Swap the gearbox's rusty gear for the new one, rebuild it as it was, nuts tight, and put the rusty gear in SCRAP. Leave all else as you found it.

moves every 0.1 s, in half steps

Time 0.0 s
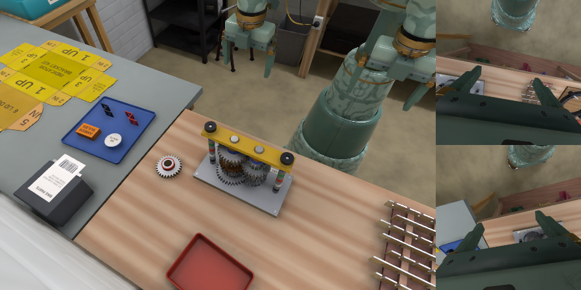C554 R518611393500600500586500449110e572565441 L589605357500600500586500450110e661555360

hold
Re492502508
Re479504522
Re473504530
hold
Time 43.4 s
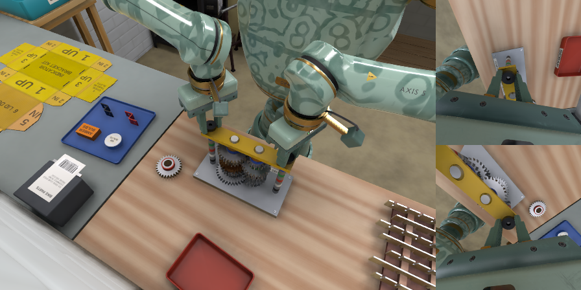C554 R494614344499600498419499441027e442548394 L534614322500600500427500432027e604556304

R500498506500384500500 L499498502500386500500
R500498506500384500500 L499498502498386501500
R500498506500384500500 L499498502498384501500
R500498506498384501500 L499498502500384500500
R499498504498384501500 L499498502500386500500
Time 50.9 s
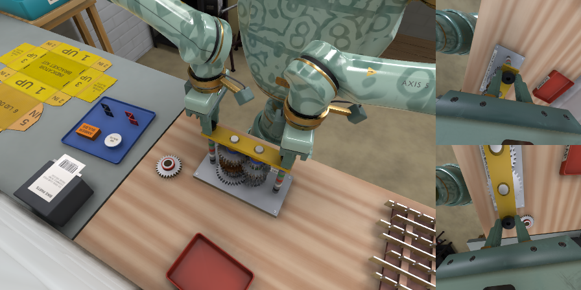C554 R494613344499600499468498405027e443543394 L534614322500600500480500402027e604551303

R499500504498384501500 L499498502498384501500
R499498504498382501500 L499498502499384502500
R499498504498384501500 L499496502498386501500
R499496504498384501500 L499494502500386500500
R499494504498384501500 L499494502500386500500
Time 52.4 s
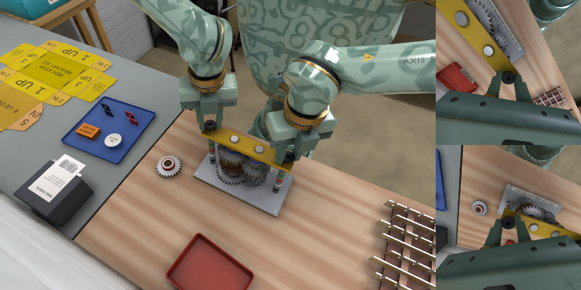C554 R494612344499600498600501505041e445533393 L534614322499600499599501517039e601535305

R501494502500562500500 L503492503500562500500
R500502500500592500500 L502502501501594498500
R501502498500608500500 L501504498499610498500
R500500500500612500500 L502502499500612500500
R501500502500614500500 L502500501500614500500
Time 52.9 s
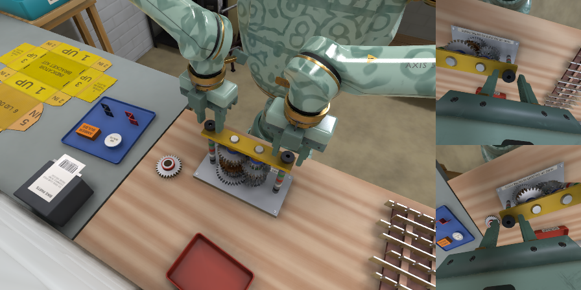C554 R493612344499600498574500433041e444536394 L534613323499600499581500442041e603541304

R501500502499614498500 L501500502500614500500
R501500502499614498500 L500500500499612498500
R501500502500612500500 L500500500499612498500
R501500502502612499500 L501500502500612500500
R502500499500614500500 L502500501500614500500e506540498
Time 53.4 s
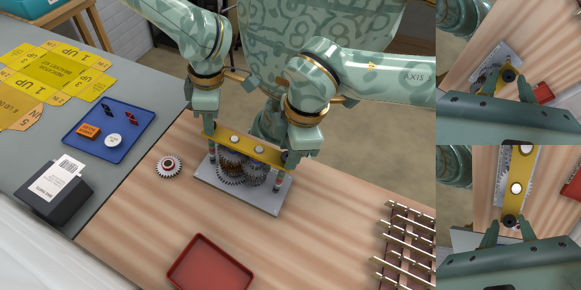C554 R494612344499600498482498402041e443541394 L534613323500600500493500400041e604549303

R502502499500612500500 L502500501498614501500
R501500502500612500500 L500502500498612501500
R501500502500612500500 L500500500500612500500
R501500502500612500500 L501500502500612500500
R500500500500614500500 L501500502500614500500
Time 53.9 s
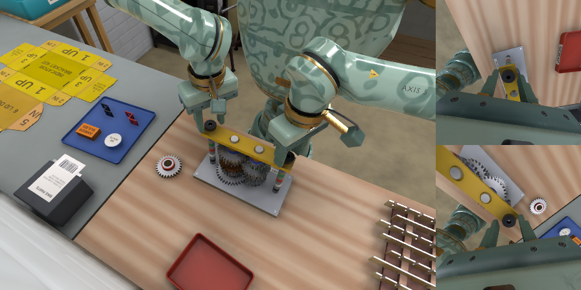C554 R494612344499600498407499464041e442547395 L534613323500600500411499454041e605558304

R500500500500612500500 L501500502498612501500
R500500500500612500500 L501500502498612501500e500536506
R501500502500612500500e497534505 L501500502499612498500
R502500501500614500500 L500500500499614498500
R500502500500612500500 L500500500500612500500
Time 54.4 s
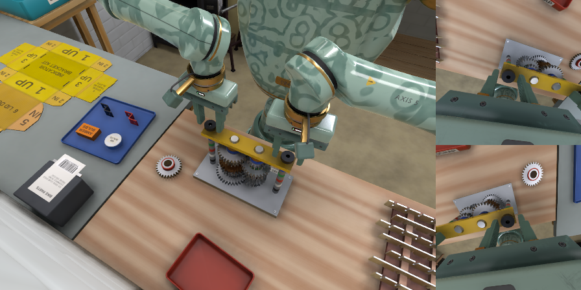C554 R494613344500600498420501561041e441555396 L534613323500600499414500551041e604567305

R500500500500612500500 L500500500500612500500
R502500499500612500500 L502500501500612500500
R502500501500614500500 L501500502500614500500e497540511
R500500500500612500500 L501502502500614500500
R500500500500612500500 L500502500500612500500
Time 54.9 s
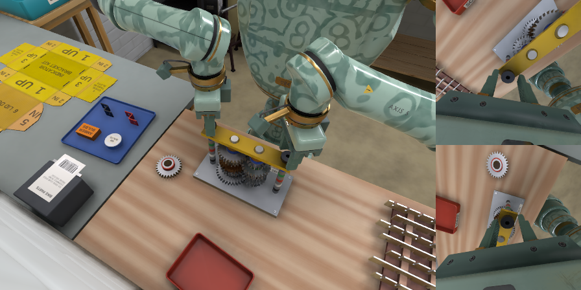C554 R494613344499600498510502599041e442563396 L534614323500600500499500600041e603576307

R500500500500612500500 L500500500498612501500
R501502502500612500500 L501500502500612500500e491536515
R501502502500604500500 L501500502500606500500
R501500502500568500500 L500500500500568500500
hold
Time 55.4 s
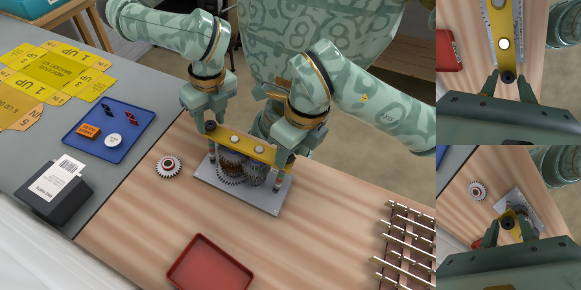C554 R494613344499600498584502555041e443570397 L534614323499600500577501564041e602584311

R502498499500504500500
hold
R500500500500500500460 L501498502500500500460
hold
hold
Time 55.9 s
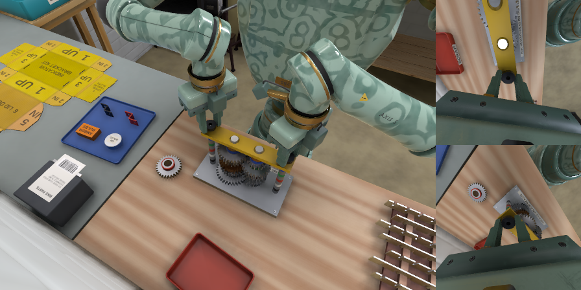C554 R493613344499600498585502553027e443570396 L534614323499600499578501562027e602583311

hold
R501500504500492500500 L501500502500492500500
R501500504500454500500 L501500502500454500500
R501498504500412500500 L501500502500412500500
R503498503500388500500 L502500501500390500500e507468488
